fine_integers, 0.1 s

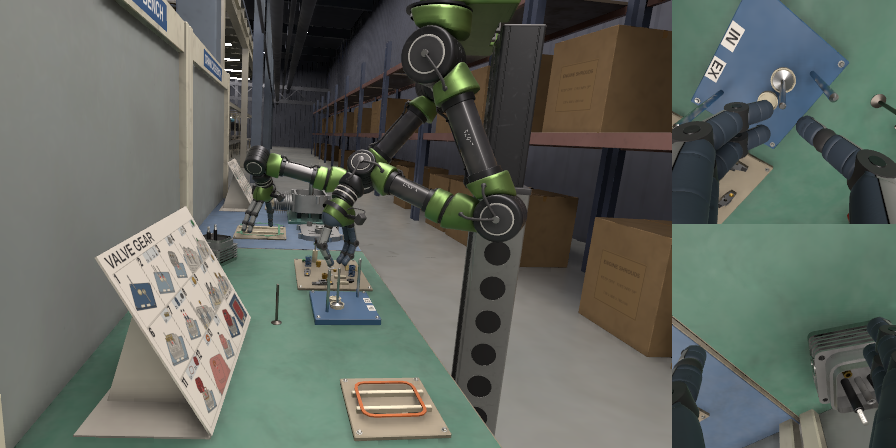R 631 -125 121, 11 2 -99, 17 98 4, 126, tips 0 -75 146, 12 74 147, -12 74 147. L 270 238 138, -2 1 -100, 62 79 -1, 19, tips 0 19 145, 12 -17 146, -12 -18 147. Base. Camera 42 1275 437, 22 -96 -19, -97 -23 6
63073,-12452,12123,2634,30221,496,12610,0,-7489,14557,1152,7369,14671,-1151,7370,14671,27032,23756,13828,-10227,-29520,-7,1937,0,1878,14547,1151,-1717,14628,-1152,-1821,14669,0,0,0

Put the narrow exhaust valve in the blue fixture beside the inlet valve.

63089,-12454,12112,2635,30225,502,12610,0,-7483,14560,1151,7360,14675,-1151,7360,14675,31817,24254,16113,-9770,-29667,14,1989,0,1879,14556,1151,-1752,14640,-1151,-1806,14674,-1,0,0
